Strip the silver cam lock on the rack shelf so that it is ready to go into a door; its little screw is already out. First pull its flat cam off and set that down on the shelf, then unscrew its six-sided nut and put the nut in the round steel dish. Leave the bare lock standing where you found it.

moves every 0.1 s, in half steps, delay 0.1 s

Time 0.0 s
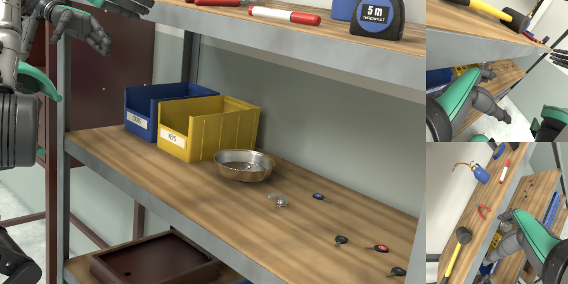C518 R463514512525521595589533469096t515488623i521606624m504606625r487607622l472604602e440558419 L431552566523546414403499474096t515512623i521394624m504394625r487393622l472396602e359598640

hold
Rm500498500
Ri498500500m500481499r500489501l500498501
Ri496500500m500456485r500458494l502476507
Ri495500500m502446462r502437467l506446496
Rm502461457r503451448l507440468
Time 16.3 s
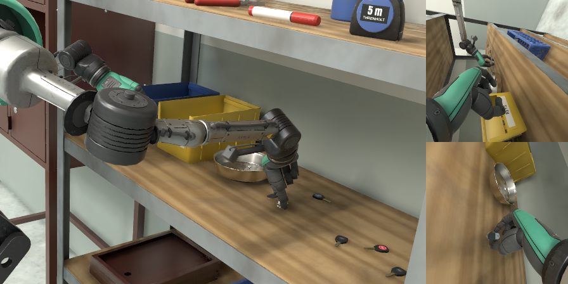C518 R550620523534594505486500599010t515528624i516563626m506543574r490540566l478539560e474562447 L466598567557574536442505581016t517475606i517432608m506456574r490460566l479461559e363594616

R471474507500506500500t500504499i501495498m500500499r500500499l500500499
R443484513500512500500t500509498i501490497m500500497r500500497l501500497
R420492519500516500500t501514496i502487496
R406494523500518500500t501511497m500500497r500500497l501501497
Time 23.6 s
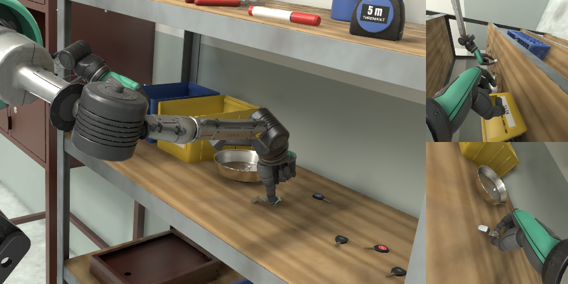C518 R545618522522597507512490599002t515536624i516562625m506544567r491540559l479539554e471559441 L466598567557574535442505581016t517475606i517432608m506456574r490460566l479461559e363596613

Rm500500497l500501498 L500500500e495550430
Rr499501499l500501498 L498502500e495542432
Le497526454
Rm500501499r500501499l500501499
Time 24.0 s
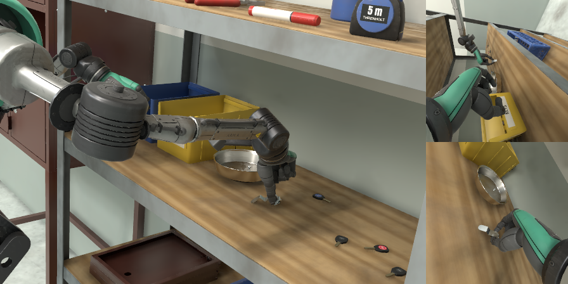C518 R545618522522597507512490599002t515536624i516562625m507544564r490541557l478541552e471559441 L466598567557574535442506581016t517475606i517432608m506456574r490460566l479461559e362606599

hold
hold
R498486500499498504500r499501499 L501502496500502502500
R494474501498496511500 L505502491499506504500
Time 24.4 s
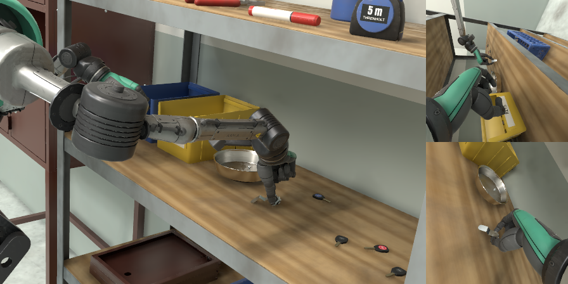C518 R545618522522597507512490599002t515536624i516562625m507545563r490542556l478542551e471559441 L466598567557574535442505581016t517475606i517432608m506456574r490460566l479461559e362608597

R486472502498494514500 L506504487497510507500e513490508
R472478502497492519500 L508506487495512507500e515486518
R454484505496488525500 L509508482495514509500e518480525
R441488509495486531500 L509508480496514511500e524480521
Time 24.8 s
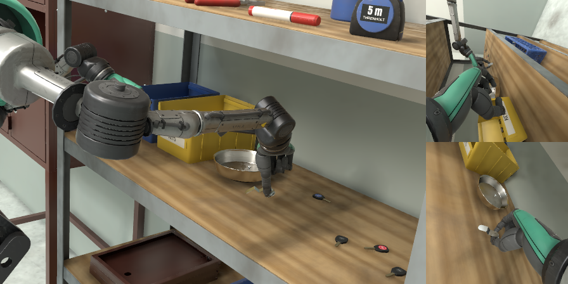C518 R540613522510599506508493599002t515536624i516562625m507545563r490542556l478542551e472558442 L468600564556577530448505585016t517475606i517432608m506456574r490460566l479461559e364606599

R433492511493484533500 L511506480494516511500e524476521
R433494509493484533500 L511508480494516511500e524474523
R433494515495484533500 L511508480494516511500e523476517
R436498520495486531500 L511508480495516509500e523476515
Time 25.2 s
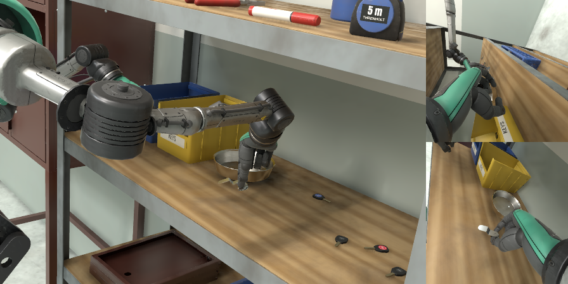C518 R526611524487599502498498600002t515536624i516562625m507545563r490542556l478542551e473559444 L470602560552583522457503590016t517475606i517432608m506456574r490460566l479461559e369601603

R438500530494488529500 L511508478493516509500e525474516
R439504538496488527500 L511508480494516511500e524478510
R440506544496488525500 L511508480494516511500
R442506546496490523500 L511508480496516511500
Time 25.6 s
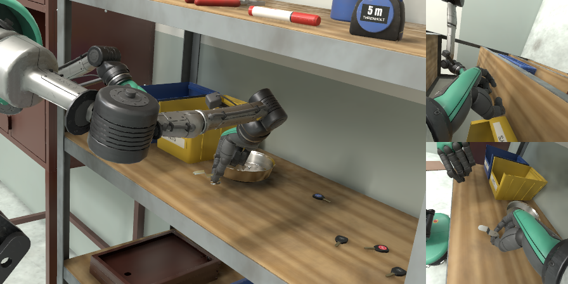C518 R512612531468595497489500599002t515536624i516562625m507545563r490542556l478542551e475562448 L472604555547587512468504595016t517475606i517432608m506456574r490460566l479461559e374596606

R442508546496490523500 L511510480496516511500
R444508543498490523500 L511510480495514509500
R455508535499492518500 L509506480495512509500
R466508528500496510500 L506506485495512507500
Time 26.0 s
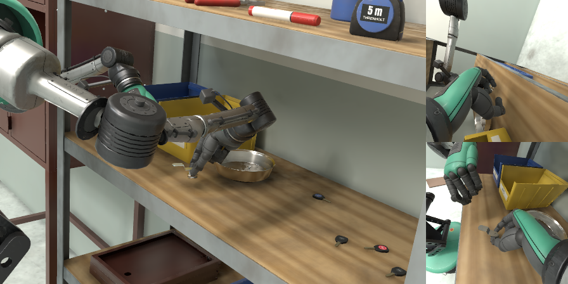C518 R500613540454588491482500598002t515536624i516562625m507545563r490542556l478542551e477566455 L474606551542591505477505597016t517475606i517432608m506456574r490460566l479461559e380594603

R477510522499498504500e504502512 L504504489497510505500
R484512517 L505504491499506504500
R491508509 L503500493498502502500
hold
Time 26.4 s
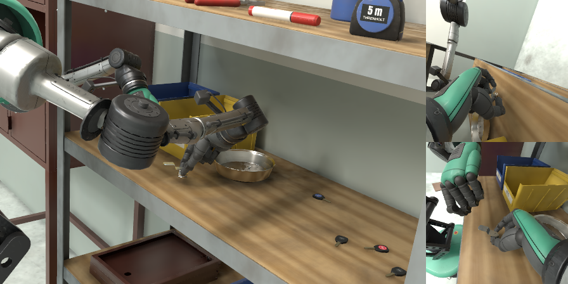C518 R496615544451587490481500598002t515536624i515562625m507545563r490542556l478542551e478568458 L475607548538592501483506598016t517475606i517432608m506456574r490460566l479461559e383593602

R500500500
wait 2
R500500500
R500504500
R500506500
